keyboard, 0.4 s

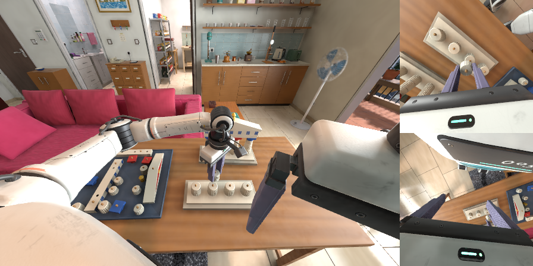R 138 220 41, 0 100 0, -87 0 49, 128. L 61 459 322, 0 100 0, -70 0 -72, 37. Base. Camera 593, 0 61 79, 100 0 0

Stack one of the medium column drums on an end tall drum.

L> d91 r1 s11 x14
